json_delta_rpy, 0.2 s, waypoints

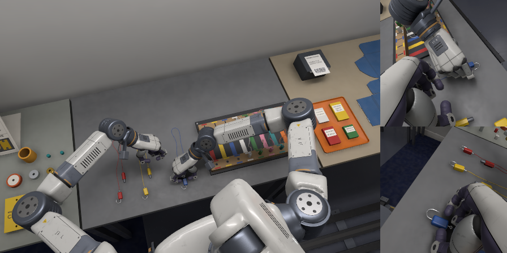R 360 -10 805, -34 3 -94, 10 99 0, 12, tips 17 28 106, 17 66 108, 7 43 74, -10 40 66, -21 39 59. L 444 86 906, -31 5 -95, 6 100 3, 9, tips 17 -30 106, 17 -65 108, 7 -43 74, -10 -40 66, -21 -39 60. Base. Camera 44 86 1936, 43 -16 -89, -34 -94 0

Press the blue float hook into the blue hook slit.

{"right": {"position": {"x": -0.9, "y": 0.5, "z": -9.0}, "rotation": {"roll": -0.2, "pitch": -0.6, "yaw": -0.7}, "thumb": {"thumb_x": -0.8, "thumb_y": -0.2, "thumb_z": -0.2}, "index": {"index_x": -0.1, "index_y": -0.2, "index_z": 0.0}, "middle": {"middle_x": 0.0, "middle_y": 0.1, "middle_z": 0.2}, "ring": {"ring_x": -0.1, "ring_y": 0.0, "ring_z": -0.7}, "little": {"little_x": -0.4, "little_y": 0.1, "little_z": 0.3}}, "left": {"position": {"x": -0.1, "y": -0.2, "z": 0.0}, "rotation": {"roll": -0.2, "pitch": -0.2, "yaw": 0.2}, "thumb": {"thumb_x": -0.6, "thumb_y": 0.8, "thumb_z": 0.0}, "index": {"index_x": -0.2, "index_y": -0.4, "index_z": -0.2}, "middle": {"middle_x": 0.0, "middle_y": -0.1, "middle_z": 0.2}, "ring": {"ring_x": -0.5, "ring_y": 0.2, "ring_z": -0.7}, "little": {"little_x": 0.3, "little_y": 0.0, "little_z": 0.1}}, "base": {"forward": 0.0, "left": 0.1, "turn_left": 0.0}}
